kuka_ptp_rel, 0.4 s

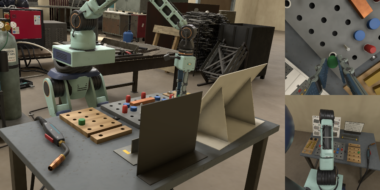R joints -11 50 11 82 -12 49 -38, 578 183 93, -1 -1 -100, -90 43 0, 24. Torso joints 376. Base. Camera 1393 -827 488, -69 65 -31, 67 74 7

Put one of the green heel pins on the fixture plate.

PTP_REL {A1 -0.53, A2 2.56, A3 -0.34, A4 -0.69, A5 -0.44, A6 -1.85, A7 0.52}
GRIP(0.0)
